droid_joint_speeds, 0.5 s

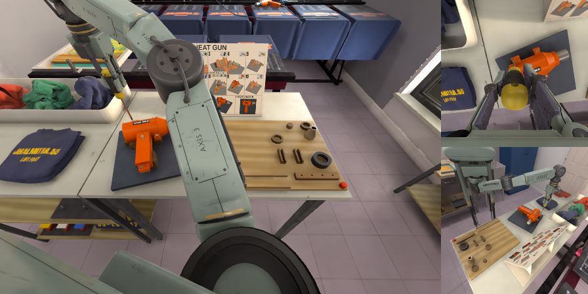R joints -32 114 -91 45 -75 105 65, 603 533 237, 5 0 -100, 22 -98 1, 30. Torso joints 611. Base. Head 20 50. Camera 228 26 536, 60 22 -77, 34 -94 0

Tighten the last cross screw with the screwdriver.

[0.04, -0.06, 0.16, 0.02, -0.04, 0.01, -2.14, 0.82, 0.000, 0.000, 0.000, 0.000, 0.00, 0.00]
